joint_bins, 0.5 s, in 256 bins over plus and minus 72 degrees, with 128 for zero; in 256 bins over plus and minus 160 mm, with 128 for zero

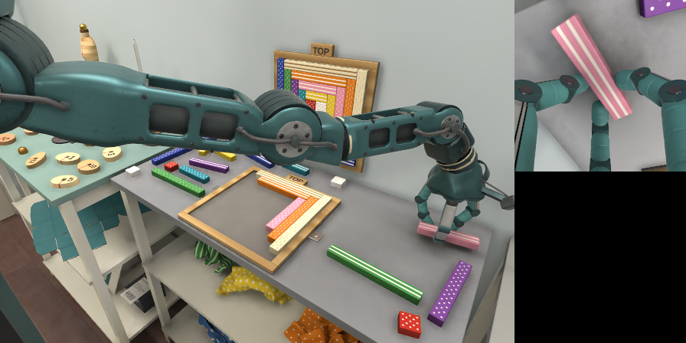R joints 7 66 25 -11 -52 -163, 731 -98 28, 0 0 -100, -94 35 0, 27, tips 0 -21 152, 21 12 152, -18 10 152. Torso joints 562. Base. Camera 216 -421 472, 31 80 -52, 93 -38 -3

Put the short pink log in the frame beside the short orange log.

128 127 132 128 125 127 16 128 128 128 128 128 128 128 128 128 168 128 128 128
